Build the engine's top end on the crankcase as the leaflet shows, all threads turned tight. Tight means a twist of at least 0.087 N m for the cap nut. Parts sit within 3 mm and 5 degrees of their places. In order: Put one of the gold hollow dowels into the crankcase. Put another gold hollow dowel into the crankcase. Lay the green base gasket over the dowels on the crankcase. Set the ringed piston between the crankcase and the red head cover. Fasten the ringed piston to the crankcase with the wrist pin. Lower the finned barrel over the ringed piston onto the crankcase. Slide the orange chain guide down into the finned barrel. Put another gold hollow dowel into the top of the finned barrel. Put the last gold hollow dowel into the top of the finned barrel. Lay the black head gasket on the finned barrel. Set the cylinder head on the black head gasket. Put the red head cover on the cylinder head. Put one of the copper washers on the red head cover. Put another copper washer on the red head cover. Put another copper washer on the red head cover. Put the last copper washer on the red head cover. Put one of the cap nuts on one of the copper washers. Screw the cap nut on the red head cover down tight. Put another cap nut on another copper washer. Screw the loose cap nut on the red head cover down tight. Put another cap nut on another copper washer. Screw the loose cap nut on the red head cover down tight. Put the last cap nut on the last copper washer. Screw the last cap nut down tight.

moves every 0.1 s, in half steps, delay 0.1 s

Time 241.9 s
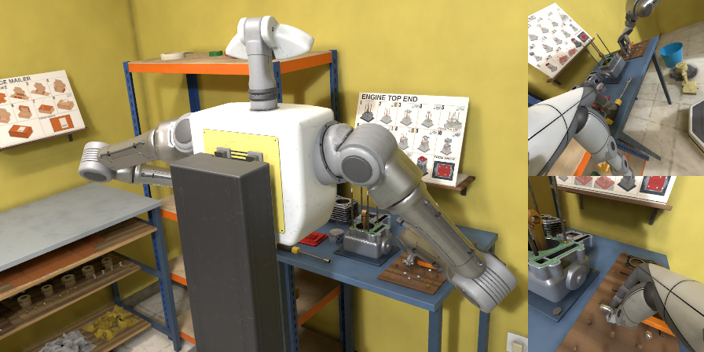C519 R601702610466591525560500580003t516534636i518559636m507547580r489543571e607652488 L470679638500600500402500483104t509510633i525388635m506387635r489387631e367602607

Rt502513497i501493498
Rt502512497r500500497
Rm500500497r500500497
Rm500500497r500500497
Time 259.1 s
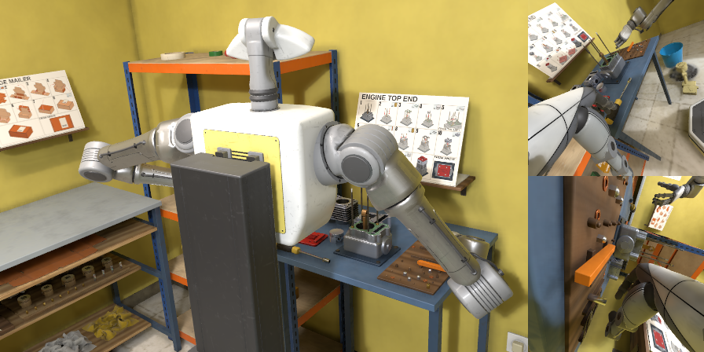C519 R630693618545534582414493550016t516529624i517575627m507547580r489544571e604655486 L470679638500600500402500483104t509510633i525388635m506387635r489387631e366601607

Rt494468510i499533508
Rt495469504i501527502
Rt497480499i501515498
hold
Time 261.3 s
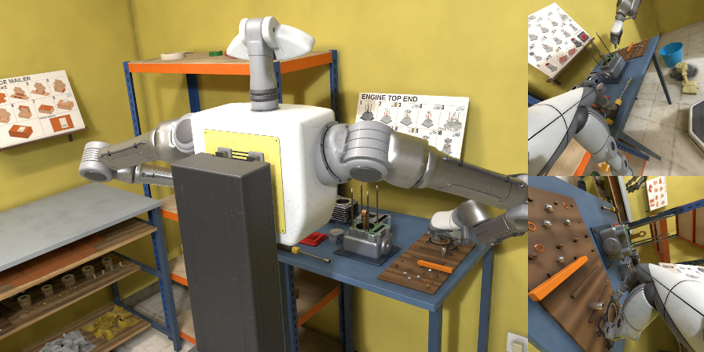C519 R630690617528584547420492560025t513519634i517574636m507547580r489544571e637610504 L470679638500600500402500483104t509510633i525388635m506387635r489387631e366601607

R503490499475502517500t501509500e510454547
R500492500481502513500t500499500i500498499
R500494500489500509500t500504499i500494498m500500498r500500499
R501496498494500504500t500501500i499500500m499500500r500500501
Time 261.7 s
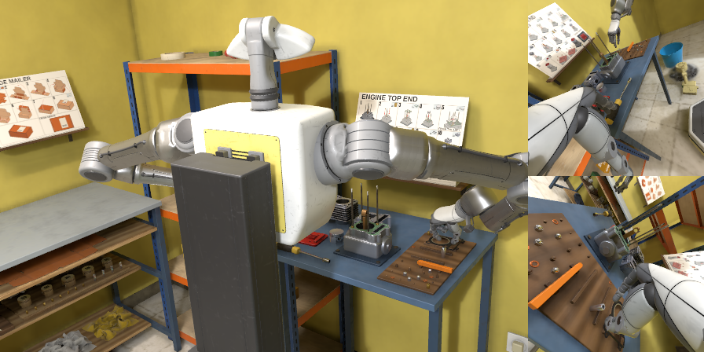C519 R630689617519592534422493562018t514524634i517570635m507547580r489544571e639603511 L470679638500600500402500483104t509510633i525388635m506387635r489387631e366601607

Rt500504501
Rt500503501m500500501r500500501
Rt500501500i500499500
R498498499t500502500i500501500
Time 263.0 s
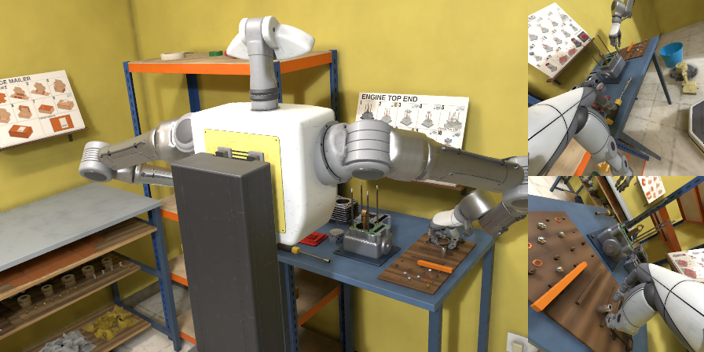C519 R629695617519592533422493562014t515530634i516572635m507547580r489544572e637607513 L470679638500600500402500483104t509510633i525388635m506387635r489387631e366601607

R499514497
R501508496
R499502497
hold
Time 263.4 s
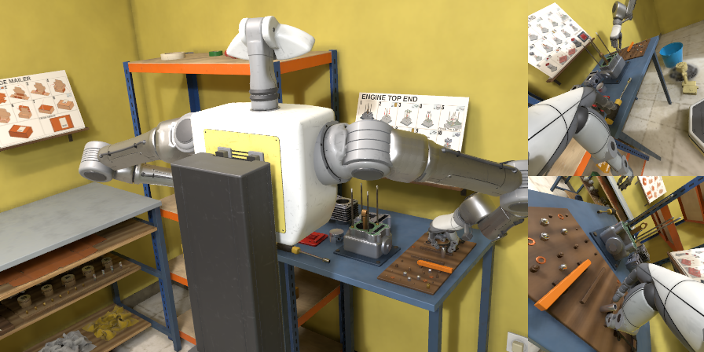C519 R629698617519592533422493562014t515530634i516572635m507547580r489544572e637609513 L470679638500600500402500483104t509510633i525388635m506387635r489387631e366601607

hold
Rt500502500i500499500
Rt501505500i500496500
hold
Rt501505500i500495500
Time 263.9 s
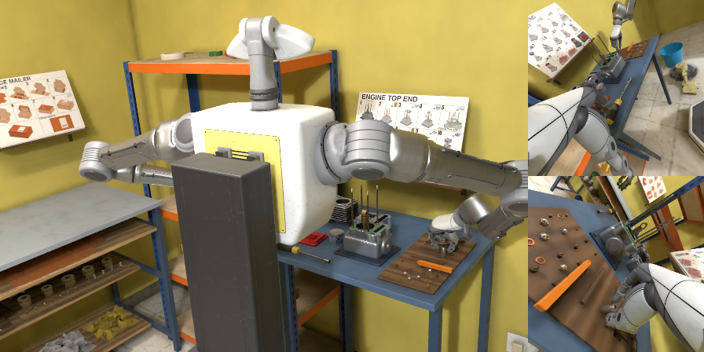C519 R629698617519592533422493562008t516533634i517569635m507547580r489544572e637609513 L470679638500600500402500483104t509510633i525388635m506387635r489387631e366601607

Rt501504500i500495500
Rt501504500i501495500
Rt501504500i501495500
Rt501504500i501495500
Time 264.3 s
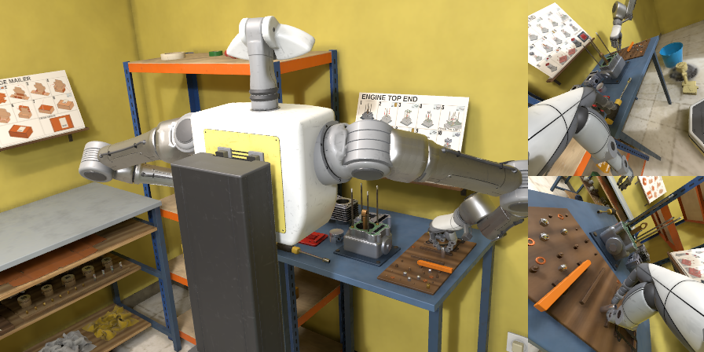C519 R629698617519592533422493562002t516537634i517564636m507547580r489544572e637609513 L470679638500600500402500483104t509510633i525388635m506387635r489387631e366601607

Rt500502499i500497499
Rt501506498i501494498m500500498r500500497
Rt501507497i501493497m500500496
Rt501509498i501493498r500500497
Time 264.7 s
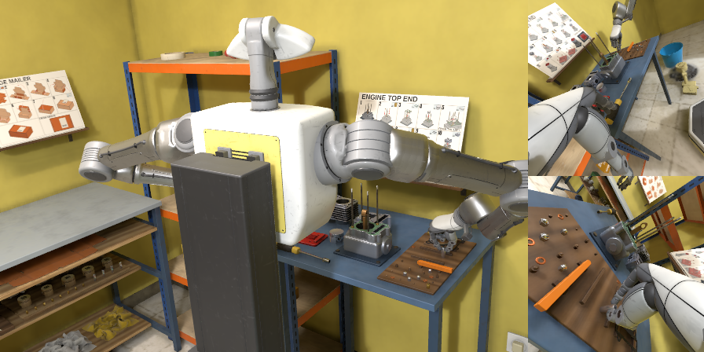C519 R629698617519592533422493562001t516538634i518562635m507547578r489544569e637609513 L470679638500600500402500483104t509510633i525388635m506387635r489387631e366601607

Rt501508498m500500497r500500497
Rt501508498m500500497r500500497
Rt501507498m500500497r500500497
Rt501509497i501491497m500500497r500500497
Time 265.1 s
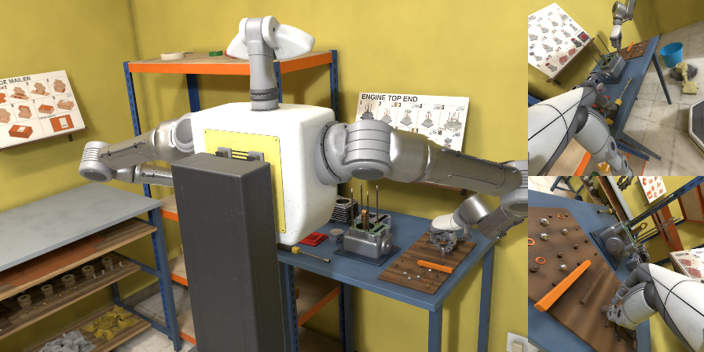C519 R629698617519592533422493562000t517538634i517563636m507547574r489544566e637609513 L470679638500600500402500483104t509510633i525388635m506387635r489387631e366601607

Rt501510497i501490497m500500497r500501497
Rt501510497m500500497r500501497
Rt501510497m500500497r500501497
Rt501510497m500500497
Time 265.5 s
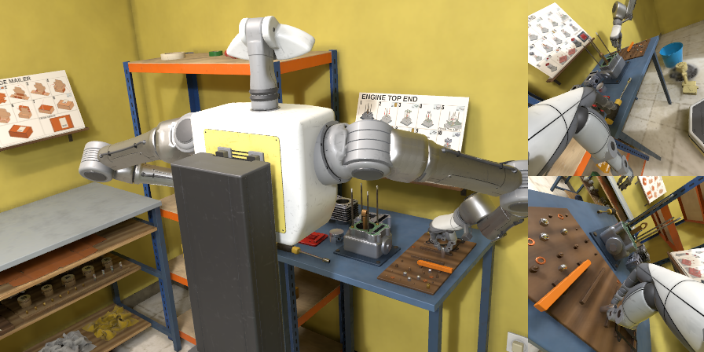C519 R629698617519592533422493562000t517539634i517562636m507547570r489545562e637609513 L470679638500600500402500483104t509510633i525388635m506387635r489387631e366601607

hold
Rt501510497m500501498r499501499
hold
R501486498
R501472498
R499466497
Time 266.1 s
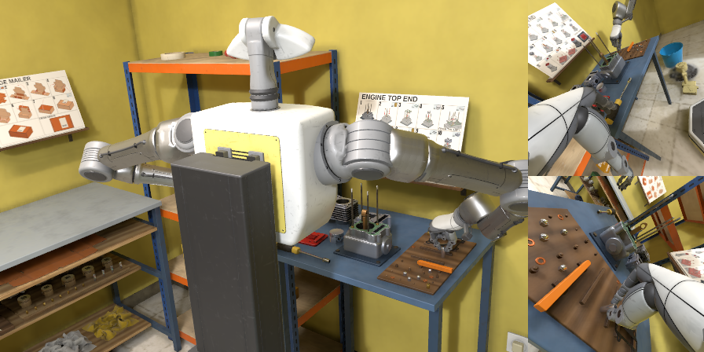C519 R629696618519592533422493562001t517539634i517562636m507548568r488546561e637607513 L470679638500600500402500483104t509510633i525388635m506387635r489387631e366601607

R499466497499502502500
R496472501496506505500
R491482501494510506500
R486488504491516510500t501510497i502490496r500501500
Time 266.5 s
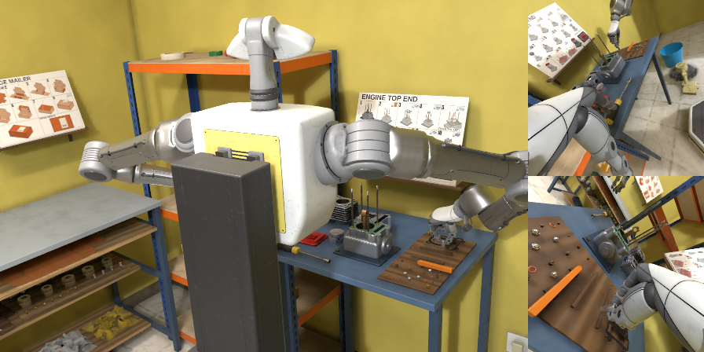C519 R628690618518593531424493565001t517539634i517562636m507548568r488546561e639601513 L470679638500600500402500483104t509510633i525388635m506387635r489387631e366601607

R484488505489520515500t501510497
R481488506489522515500t501510497
R482490505487522515500t500510497
R482490505487522515500t500510497i501490497
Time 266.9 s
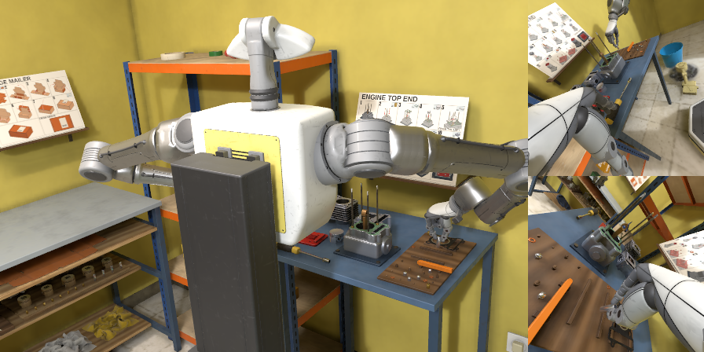C519 R624688619512597521436492576001t517539634i518562635m507548568r488547561e640595518 L470679638500600500402500483104t509510633i525388635m506387635r489387631e366601607

R481490506489522515500t500510497
R481490506489522515500t500510497
R482490505489522515500t501510497
R482490505491524516500t501510497
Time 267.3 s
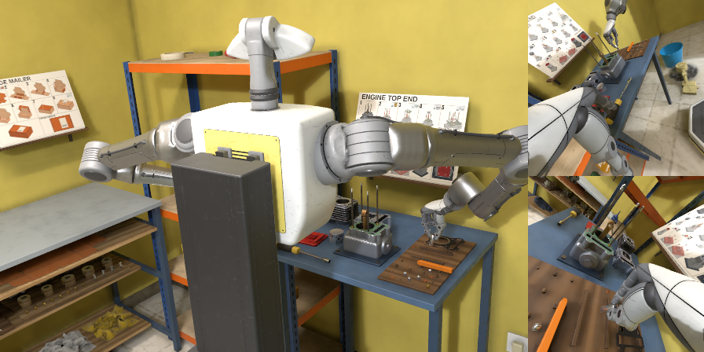C519 R620686620503599510451493587001t517539634i517562635m507548568r488547561e639590523 L470679638500600500402500483104t509510633i525388635m506387635r489387631e366601607

R482490503491522516500t501510497
R482490503493522516500t501510497
R484490505494522517500t501510497
R482492503494522519500t501510497
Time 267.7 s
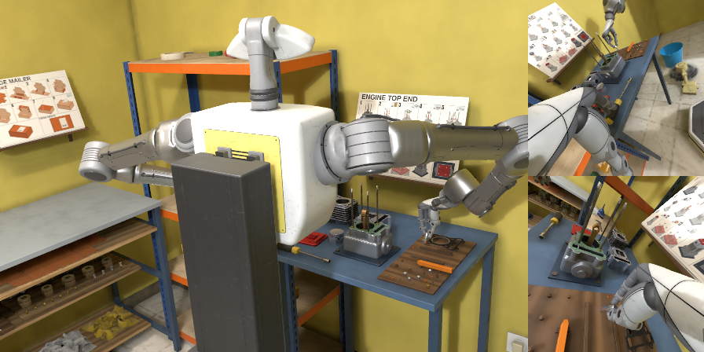C519 R616685621491600504468494594001t517539634i517562635m507548568r488547561e639587526 L470679638500600500402500483104t509510633i525388635m506387635r489387631e366601607

R482492503496522520500t501510497
R482490503496522518500t501510497
R484492503496522518500t501510497
R482492503498524520500t501510497
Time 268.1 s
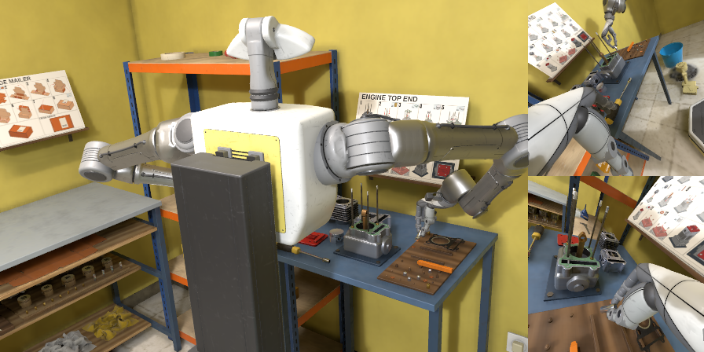C519 R611683622477597502485494599001t517539634i517562635m507548568r488547561e639587526 L470679638500600500402500483104t509510633i525388635m506387635r489387631e366601607

R483492501498524520500t501510497
R483492501498522518500t501510497
R483492501500522519500t501510497
R485492501502522520500t501510497
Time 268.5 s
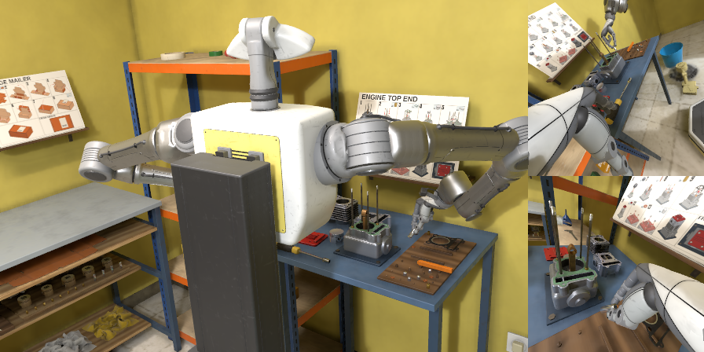C519 R607681624464593506504495600001t517539634i517562635m507548568r488547561e639589523 L470679638500600500402500483104t509510633i525388635m506387635r489387631e366601607

R484494499503522518500t500510497
R481492500505522518500t500510497
R481492500505522518500t500510497
R481494500505524518500t500510497
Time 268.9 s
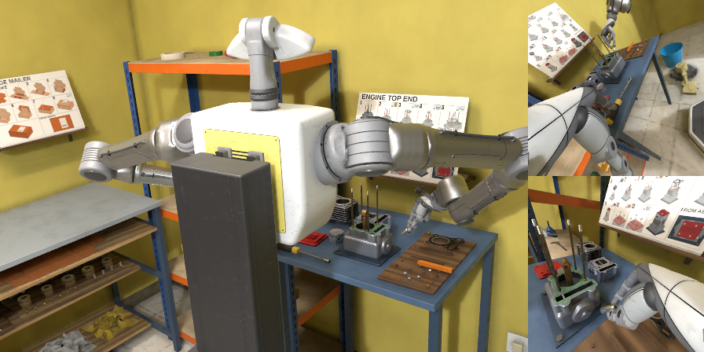C519 R603680625452587515521495598001t517539634i517562635m507548568r488547561e640595518 L470679638500600500402500483104t509510633i525388635m506387635r489387631e366601607

R481494500506524519500t500510497
R481494500506522519500t500510497
R482494498506522519500t500510497
R481494500508522520500t500510497
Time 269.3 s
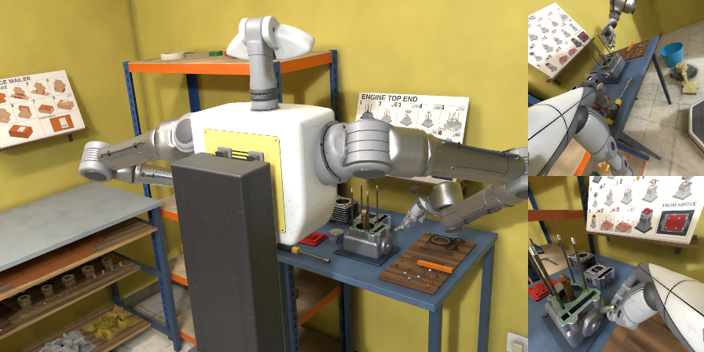C519 R598678626444578527538496592001t517539634i517562635m507548568r488547561e638605511 L470679638500600500402500483104t509510633i525388635m506387635r489387631e366601607

R479494500508524520500t500510497
R479494500509524518500t500510497
R479494500511522516500t500510497
R479494500514522515500t500510497e465574465
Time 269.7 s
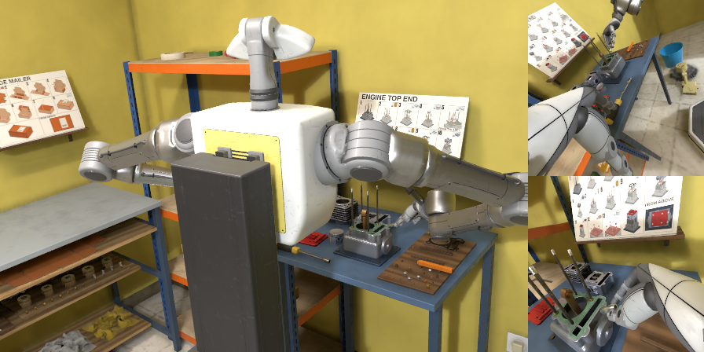C519 R594676627440568541554497584001t517539634i517562635m507548568r488547561e633620503 L470679638500600500402500483104t509510633i525388635m506387635r489387631e366601607

R477494499514522515500t500510497e460576468
R479496500514524515500t500510497
R477496499514524515500t500510497
R477494501514522515500t500510497
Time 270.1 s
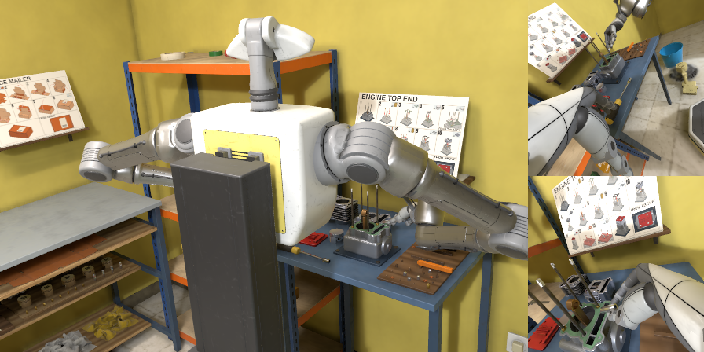C519 R590675628441558556567497574001t517539634i517562635m507548568r488547561e626632498 L470679638500600500402500483104t509510633i525388635m506387635r489387631e366601607

R477494501516522516500t500510497
R477496501514524515500t500510497
R477496499515522513500t500510497
R482496498511516510500t500510497
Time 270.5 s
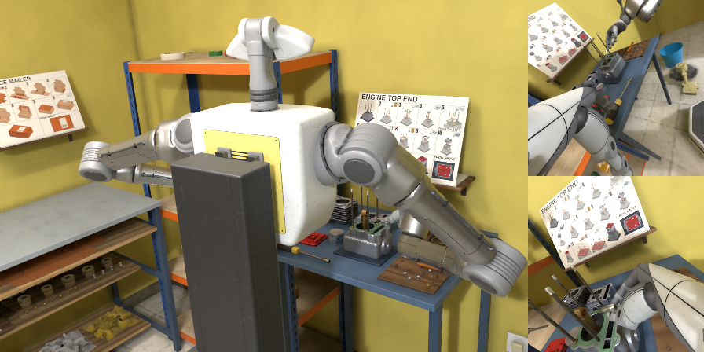C519 R585673629447544572580499560001t517539634i517562635m507548568r488547561e608652491 L470679638500600500402500483104t509510633i525388635m506387635r489387631e366601607

R490498499508512507500t500510497
R494498500t500510497
R496498499501504503500t500510497
R499498497501502503500t500510497
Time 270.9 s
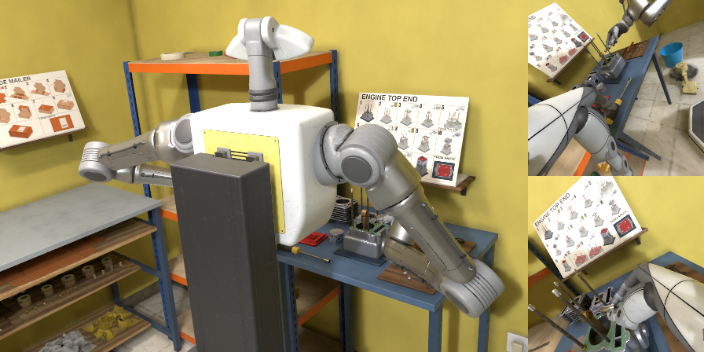C519 R583673629451538578584500554001t517539634i517562635m507548568r488547561e601657490 L470679638500600500402500483104t509510633i525388635m506387635r489387631e366601607

R499498497t500510497
Rt500510497
Rt500510497
Rt500510497
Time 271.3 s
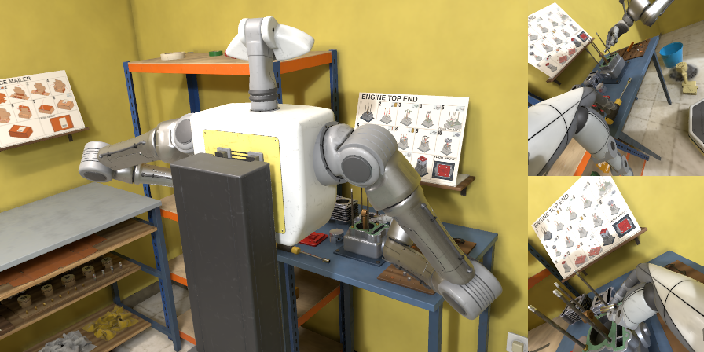C519 R583673629451538579585500553001t517539634i517562635m507548568r488547561e600658490 L470679638500600500402500483104t509510633i525388635m506387635r489387631e366601607

Rt500510497
Rt500510497 L503498499t500499500i500501500m500501500r500501500
Rt500510497 L518500504t501495501i500505501m500505500r500505500
Rt500510497 L537502510499498502500t501492501i500508501m500508500r500508500
Rt500510497 L559506519497496501500t502490500i500510500m500511500r500510500
Rt500510497 L579508528497494503500t502490500i500510500m500511500r500511500
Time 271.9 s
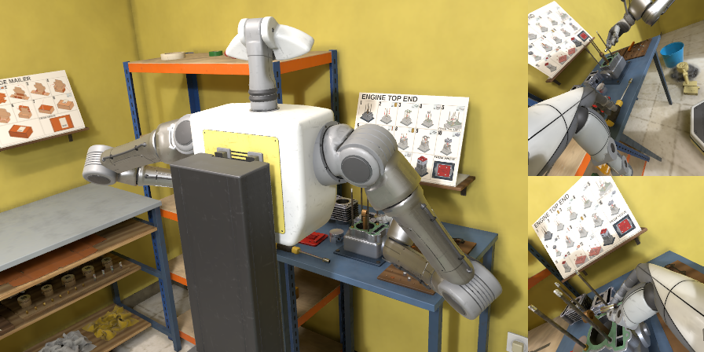C519 R583673629451538579585500553001t517539634i517562635m507548568r488547561e600658490 L475680640499600499402499482094t510504634i525395636m506393635r489393631e372610612

Rt500510497 L593508532497494503500t502490500i500509499m500511500r500511500
Rt500510497 L596508534497494503500t500499500i500499500m500501500r500506500
Rt500510497 L597508532497494501500t500491500i500504500m500502500r500505500
Rt500510497 L595508531499494502500t500499500i500501500m500501500r500501500
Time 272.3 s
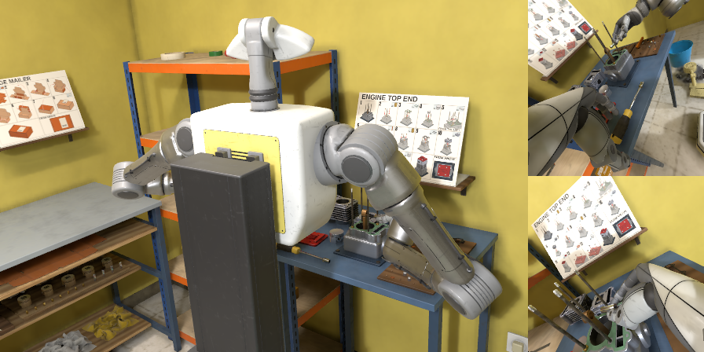C519 R583673629451538579585500553001t517539634i517562635m507548568r488547561e600658490 L495683648496600496403496477077t511495634i525402636m506403635r489404631e390628624

Rt500510497 L595508531499494504500t501496500i500504500m500505500r500503500
Rt500510497 L596508534497494503500t500499500i500504500m500505500
Rt500510497 L596508534497494501500t501488500i500506500m500503500
Rt500510497 L594508533499492502500t500501500i500500499m500501500
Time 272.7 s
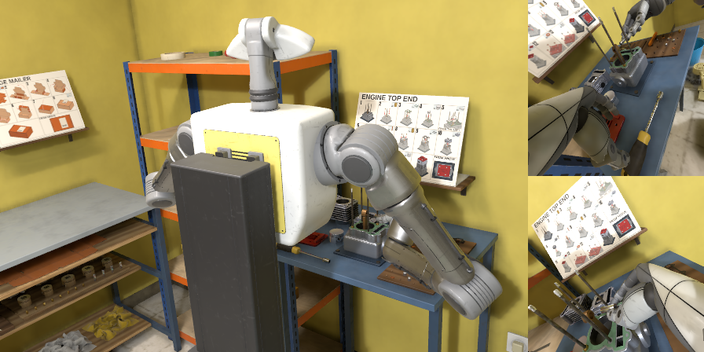C519 R583673629451538579585500553001t517539634i517562635m507548568r488547561e600658490 L516685655494600493404492473067t512491634i525407636m506407635r489407631e413638633

Rt500510497 L594510533499492502500t500499500i500501500m500501500
Rt499510497 L594510533499494502500t499505500i500499500
Rt499510497 L591508532499494502500
Rt499510497 L583506529499494502500
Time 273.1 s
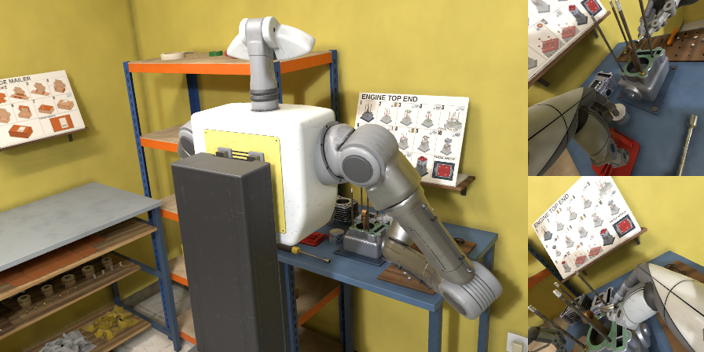C519 R583673629451538579585500553001t517539634i517562635m507548568r488547561e600658490 L538688663491599491406489468065t512489634i525408635m506408635r489407631e436642639

Rt499510497 L560506522500496500500
Rt499510497 L536502514
Rt499510497 L515502505501498498500
Rt499510497 L506500502
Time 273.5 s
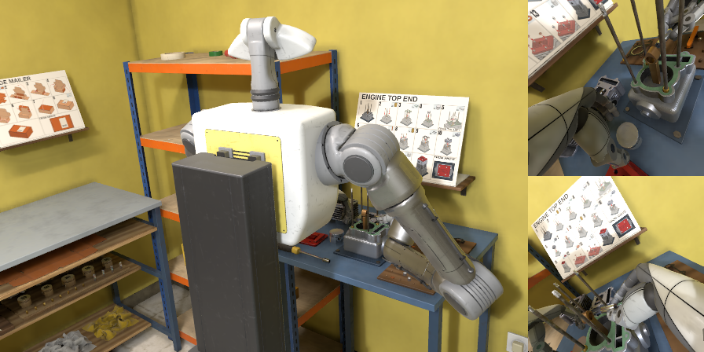C519 R583673629451537579585500553001t517539634i517562635m507548568r488547561e600658490 L550689667491599489407488466065t512490634i525408635m506409635r489407631e446642641

Rt499510497 L502500501
Rt499510497
Rt499510497
Rt499510497
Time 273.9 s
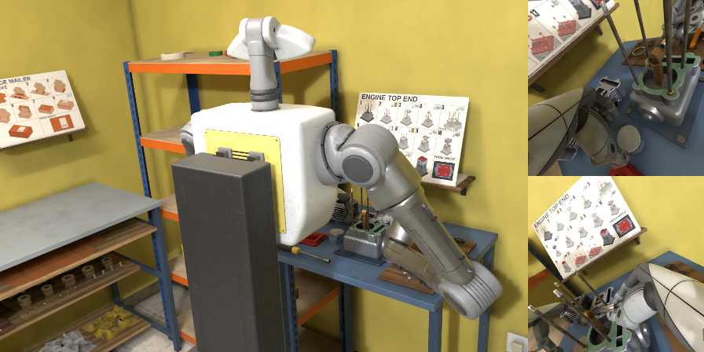C519 R583673629451537579585500553001t517539634i517562635m507548568r488547561e600658490 L550690668491599489407488466065t512490634i525408635m506409635r489407631e447642641

Rt499510497
Rt499510497
Rt499510497
Rt499510497
Rt499510497 L500498500
Rt499510497
Rt499510497
Rt499510497
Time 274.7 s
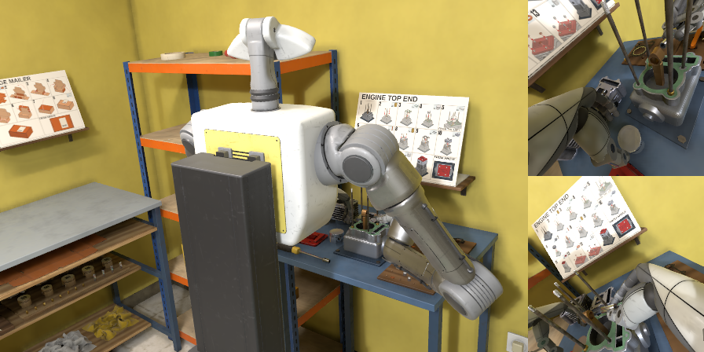C519 R583673629451537579585500553001t517539634i517562635m507548568r488547561e600658490 L551690668491599489407488466065t512490634i525408635m506409635r489407631e447642641

Rt499510497
Rt499510497
Rt499510497 L498504493
Rt499510497 L498516487500502500500
Rt499510497 L497524482500504500500
Rt499510497 L499522483
Rt499510497 L498520487500502500500
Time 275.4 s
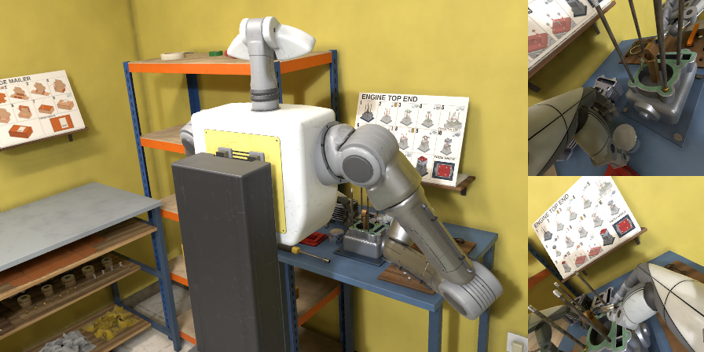C519 R583673629451537579585500553001t517539634i517562635m507548568r488547561e600658490 L550694665491599489406488467065t512490634i525408635m506409635r489407631e446644639

Rt499510497 L498518493
Rt499510497 L499514496
Rt499510497 L499512496
Rt499510497 L499510496
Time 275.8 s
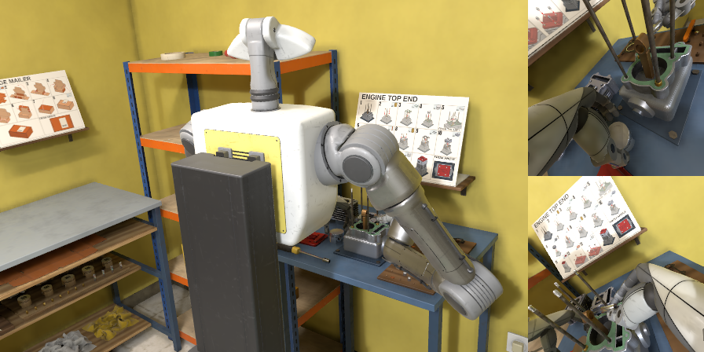C519 R583673629451537579585500553001t517539634i517562635m507548568r488547561e600658490 L550697664491599489406488468065t512490634i525408635m506409635r489408631e446645638

Rt499510497 L499504497
Rt499510497
Rt499510497 Li500501500m500501500r500501500
Rt499510497 Lt501496500i500505500m500505500r500505500
Rt499510497
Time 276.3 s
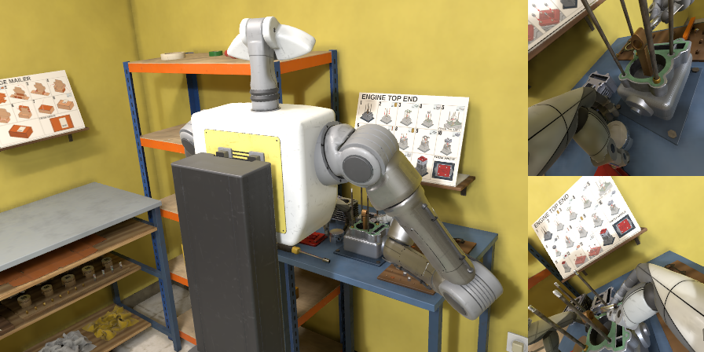C519 R583673629451537579585500553001t517539634i517562635m507548568r488547561e600658490 L550699664491599489406488468065t512490634i525409635m506409635r489408631e446646637

Rt499510497 Li500505500m500505500r500505500
Rt499510497 Lt501496500i500505500m500505500r500505500
Rt499510497 Li500505500m500505500r500505500
Rt499510497 Lt501496500i500505500m500505500r500505500
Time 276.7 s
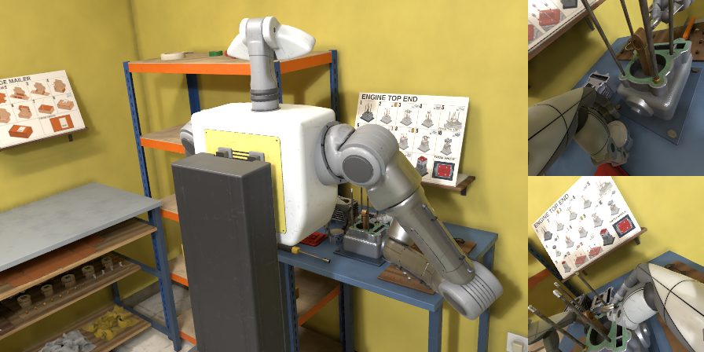C519 R583673629451537579585500553001t517539634i517562635m507548568r488547561e600658490 L550699664491599489406488468053t513485634i525415635m506416635r489415631e446646637

Rt499510497 Lt501496500i500505500m500505500r500505500
Rt499510497 Lt500501500i500505500m500501500r500505500
Rt499510497 Lt500501500i500505500r500505500
Rt499510497 Li500505500r500505500
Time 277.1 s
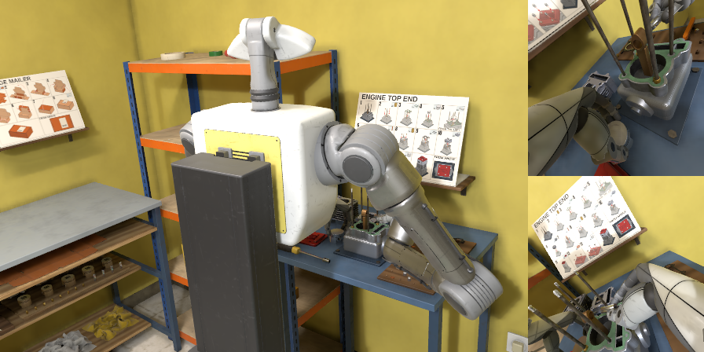C519 R583673629451537579585500553001t517539634i517562635m507548568r488547561e600658490 L550699664491599489406488468048t513484634i525422635m506418636r489421631e446646637

Rt499510497 Li500505500r500505500
Rt498510497 Lt500498500i500501500
Rt498510497 Lt501488499i500504499m500503499
Rt498510497 Lt502478496i499508497m500506498
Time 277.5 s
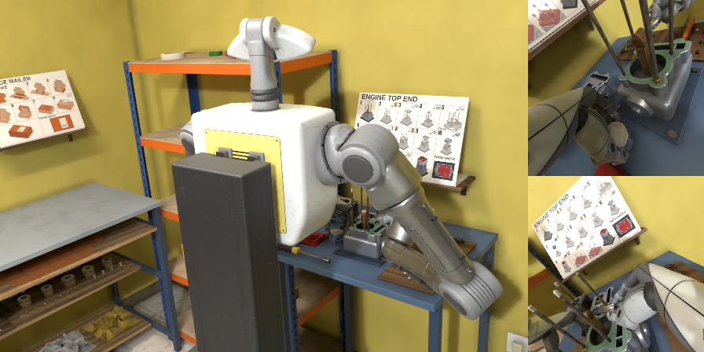C519 R583673629451537579585500553001t517539634i517562635m507548568r488547561e600658490 L550699664491599489406488468048t513485634i525425636m506418636r489426631e446646637

Rt498510497 Lt502471494i499513496m500508498r500504499
Rt498510497 Lt502474494
Rt498510497 Lt502474494i498515497m500510498r500505499
Rt498510497 Lt502474495
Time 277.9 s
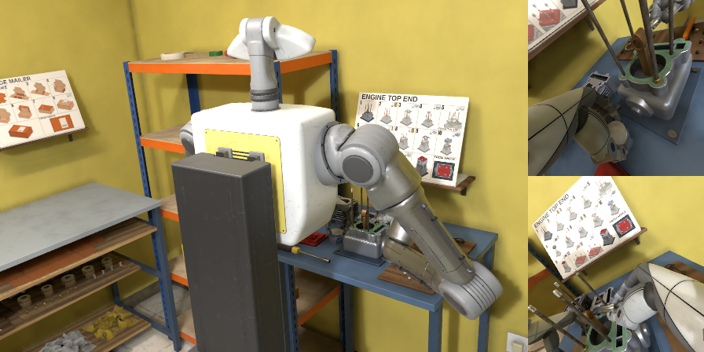C519 R583673629451537579585500553001t517538634i517562635m507548568r488547561e600658490 L550699664491599489406488468043t513481634i525425635m506419635r489425632e446646637

Rt498510497 Lt502474495
Rt498510497 Lt502474494r500505499
Rt498510497 L499498497t502473494
Rt498510497 L499484497t502473494
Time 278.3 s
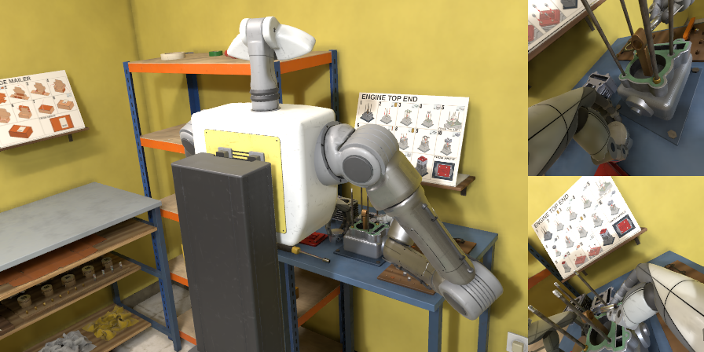C519 R583673629451537579585500553001t517538634i517562635m507548568r488547561e600658490 L550699664491599489406488468043t513482634i525426635m506420635r488426632e446646637

Rt498510497 L499466497t502473494
Rt498510497 L502448494500496500500t501473494
Rt498510497 L507438492500492500500t501473494
Rt498510497 L513424485500486500500t501473494
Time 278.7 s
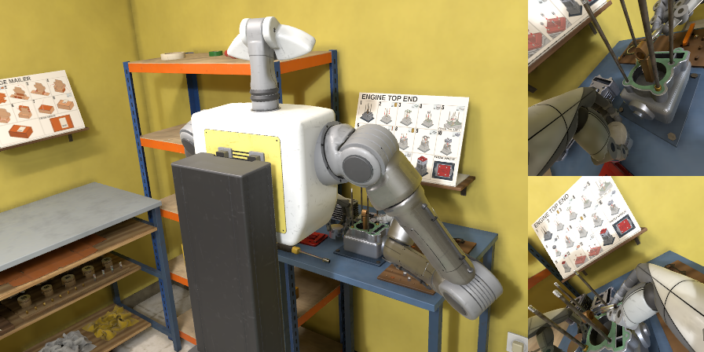C519 R583673629451537579585500553001t517538634i517562635m507548568r488547561e600658490 L551691663491599489407488466043t513482634i525426636m506420635r488426632e446644639

Rt498510497 L517410480500482500500t501473494
Rt498510497 L518402478499480502500t501473494
Rt498510497 L519400479499480502500t501473494r501505499
Rt498510497 L520400477500480500500t501473494
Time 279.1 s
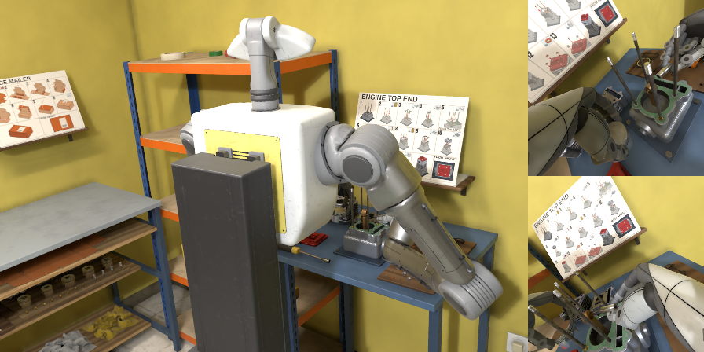C519 R583673629451537579585500553001t517538634i517562635m507548568r488547561e600658490 L554671660493599488412488453043t513482634i525426636m506420635r488426632e452641643

Rt498510497 L520402477500480500500t501473494
Rt498510497 L519400479499480502500t501473494
Rt498510497 L520400477499480502500t501473494
Rt498510497 L524412472499478502500t501473494
